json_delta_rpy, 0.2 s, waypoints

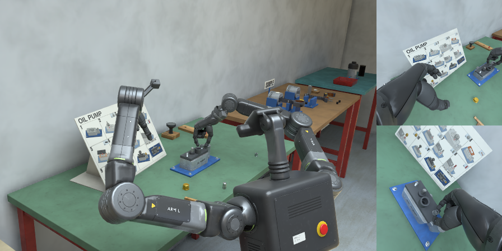R 636 -46 89, 0 -1 -100, 66 75 0, 10, tips 15 29 125, 15 66 126, 6 41 71, -10 40 63, -22 40 56. L 457 331 260, 8 -50 -87, -99 -17 1, 70, tips 15 -4 125, 24 -89 126, 6 -89 126, -10 -40 66, -22 -39 60. Base. Camera -636 844 714, 80 -51 -33, -52 -85 5

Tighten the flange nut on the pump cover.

{"right": {"position": {"x": 0.0, "y": 0.5, "z": -2.0}, "rotation": {"roll": 0.2, "pitch": 0.1, "yaw": 25.4}, "thumb": {"thumb_x": 0.1, "thumb_y": 0.2, "thumb_z": 0.0}, "index": {"index_x": -0.2, "index_y": 0.2, "index_z": 0.0}, "middle": {"middle_x": 0.0, "middle_y": 0.6, "middle_z": 1.1}, "ring": {"ring_x": 0.0, "ring_y": -0.4, "ring_z": 1.2}, "little": {"little_x": 0.3, "little_y": 0.1, "little_z": 0.2}}, "left": {"position": {"x": -0.4, "y": -0.1, "z": 0.3}, "rotation": {"roll": 0.3, "pitch": -0.2, "yaw": -0.8}, "grip": 0.74, "thumb": {"thumb_x": 0.1, "thumb_y": 0.8, "thumb_z": 0.0}, "index": {"index_x": 0.0, "index_y": 0.2, "index_z": 0.0}, "middle": {"middle_x": 0.0, "middle_y": 0.2, "middle_z": 0.0}, "ring": {"ring_x": 0.0, "ring_y": -0.2, "ring_z": -0.3}, "little": {"little_x": 0.5, "little_y": -0.5, "little_z": -0.3}}, "base": {"forward": 0.2, "left": -0.2, "turn_left": 0.0}}
